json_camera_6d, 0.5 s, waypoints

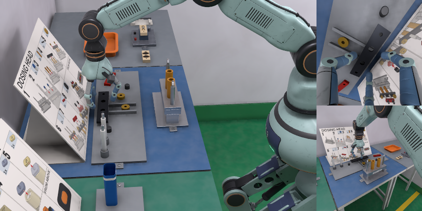R -189 -24 1379, 0 82 57, -100 5 -7, 65, tips 0 -41 147, 35 20 147, -35 20 147. Camera 811, 1 -83 -56
{"arm": {"position": [-0.189, -0.024, 1.379], "rotation": [0.084, 0.566, -0.820, -0.996, 0.048, -0.069], "gripper": 0.065, "thumb": [0.000, -0.041, 0.147], "index": [0.035, 0.020, 0.147], "middle": [-0.035, 0.020, 0.147]}}

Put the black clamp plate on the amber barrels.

{"arm": {"position": [-0.191, -0.002, 1.394], "rotation": [0.070, 0.566, -0.821, -0.998, 0.035, -0.061], "gripper": 0.066, "thumb": [0.000, -0.041, 0.147], "index": [0.035, 0.021, 0.147], "middle": [-0.036, 0.021, 0.147]}}
